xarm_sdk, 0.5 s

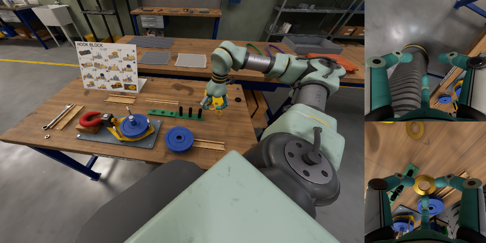R 352 -431 944, 0 0 -100, -80 60 0, 42, tips 0 -31 133, 25 14 133, -24 14 133. L 415 409 1055, 0 0 -100, 100 9 0, 57, tips 0 36 138, 32 -18 138, -32 -18 138. Base. Head -37 50. Camera 86 -47 1361, 51 -39 -77, -60 -80 0
right.set_servo_cartesian([351.7, -431.3, 943.8, 180.0, 0.1, -126.6])
right.set_gripper_position(254)
right.move_thumb(0.0, -31.1, 133.3)
right.move_index(24.8, 13.9, 132.8)
right.move_middle(-24.4, 14.0, 132.7)
left.set_servo_cartesian([414.6, 408.5, 1055.4, -179.9, 0.2, 95.3])
left.set_gripper_position(340)
left.move_thumb(0.0, 36.3, 137.9)
left.move_index(31.8, -18.0, 138.1)
left.move_middle(-31.8, -17.9, 137.7)
base.move(0.0, 0.0, 0.0)
head.move(-37.0, 49.9)

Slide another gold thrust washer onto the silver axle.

right.set_servo_cartesian([417.3, -304.8, 961.8, 180.1, 0.3, -102.3])
right.set_gripper_position(167)
right.move_thumb(0.0, -17.6, 126.3)
right.move_index(6.3, 4.0, 121.8)
right.move_middle(-6.9, 4.5, 121.7)
left.set_servo_cartesian([414.6, 408.7, 1055.3, -179.9, 0.2, 95.3])
left.set_gripper_position(339)
left.move_thumb(0.0, 36.3, 138.0)
left.move_index(31.8, -18.1, 138.2)
left.move_middle(-32.4, -17.8, 137.9)
base.move(-0.1, 0.0, 0.0)
